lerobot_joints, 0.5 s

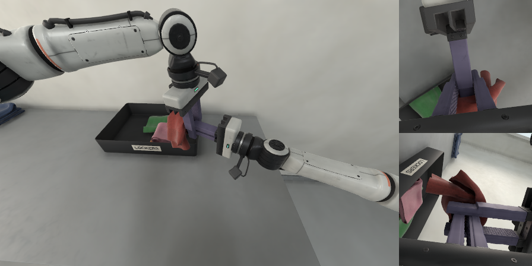R joints 62 41 -81 115 161 5 168, 479 85 245, 39 92 0, -12 5 99, 5. L joints 108 25 -91 95 103 -88 -43, 468 52 226, 10 -9 -99, -91 39 -13, 26. Torso joints 339. Base. Head 6 43. Camera 153 8 513, 73 7 -68, 10 -100 0
{"right_j1.pos": 62.2, "right_j2.pos": 41.5, "right_j3.pos": -80.5, "right_j4.pos": 115.4, "right_j5.pos": 161.4, "right_j6.pos": 5.1, "right_j7.pos": 168.5, "right_grip.pos": 4, "left_j1.pos": 107.5, "left_j2.pos": 24.7, "left_j3.pos": -90.8, "left_j4.pos": 95.0, "left_j5.pos": 102.8, "left_j6.pos": -88.1, "left_j7.pos": -42.7, "left_grip.pos": 20, "t1.pos": 338.7, "forward.pos": 0.0, "left.pos": 0.0, "turn_left.pos": 0.0, "pan.pos": 5.7, "tilt.pos": 43.0}

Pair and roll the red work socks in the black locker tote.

{"right_j1.pos": 62.2, "right_j2.pos": 41.5, "right_j3.pos": -80.5, "right_j4.pos": 115.4, "right_j5.pos": 161.3, "right_j6.pos": 5.1, "right_j7.pos": 168.4, "right_grip.pos": 5, "left_j1.pos": 107.6, "left_j2.pos": 24.4, "left_j3.pos": -90.7, "left_j4.pos": 94.9, "left_j5.pos": 102.9, "left_j6.pos": -88.1, "left_j7.pos": -42.6, "left_grip.pos": 24, "t1.pos": 338.8, "forward.pos": 0.0, "left.pos": 0.0, "turn_left.pos": 0.0, "pan.pos": 5.8, "tilt.pos": 42.9}
